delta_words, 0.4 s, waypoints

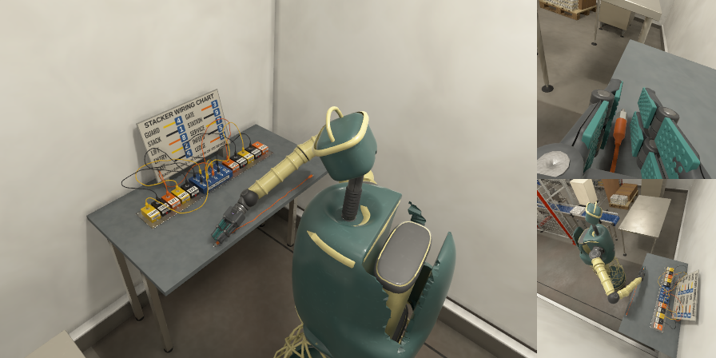R -208 1316 1205, -58 38 -72, -78 0 63, 22. Base. Camera 2212, 1 63 78, 100 -1 0

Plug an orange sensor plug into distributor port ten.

R left 1 down 17 away 1 tipaway 0
